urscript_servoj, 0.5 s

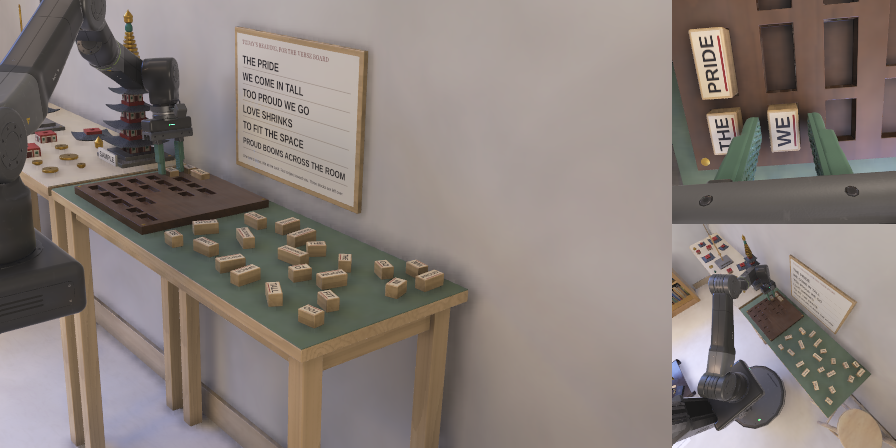R joints -44 72 41 -5 72 135, 614 415 775, -1 -13 -99, -100 -1 1, 38. Torso joints 419. Base. Camera -294 -1294 1324, 60 72 -34, 77 -63 3
servoj([-0.7657, 1.2536, 0.7229, -0.0935, 1.2611, 2.3562])
rq_move(167)
set_torso([0.419])
set_base([0.000, 0.000, 0.0000])

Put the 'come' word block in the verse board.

servoj([-0.6997, 1.0394, 1.0866, -0.0916, 1.0907, 2.2854])
set_base([0.000, 0.000, -0.0004])
